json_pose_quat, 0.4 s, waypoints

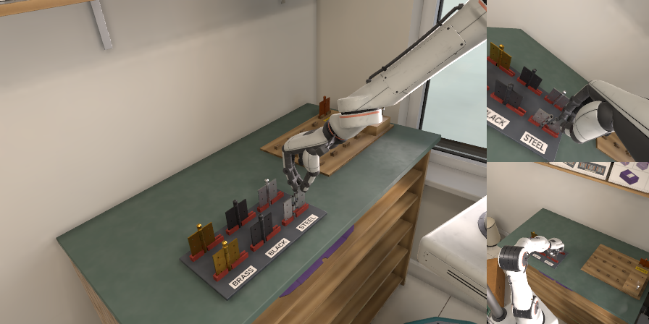R 483 286 105, 7 1 -100, 97 24 7, 0, tips 21 56 176, 34 75 178, 9 75 178, -14 61 79, -31 59 72. Base. Camera -154 782 671, 76 -39 -51, -51 -85 -11
{"arm": {"position": [0.483, 0.286, 0.105], "rotation": [0.022, 0.617, 0.786, 0.025], "gripper": 0.000, "thumb": [0.021, 0.056, 0.176], "index": [0.034, 0.075, 0.178], "middle": [0.009, 0.075, 0.178], "ring": [-0.014, 0.061, 0.079], "little": [-0.031, 0.059, 0.072]}, "base": [0.000, 0.000, 0.000]}

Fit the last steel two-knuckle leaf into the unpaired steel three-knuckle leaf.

{"arm": {"position": [0.482, 0.287, 0.094], "rotation": [0.022, 0.617, 0.786, 0.024], "thumb": [0.023, 0.074, 0.170], "index": [0.032, 0.066, 0.175], "middle": [0.008, 0.066, 0.173], "little": [-0.030, 0.059, 0.073]}}
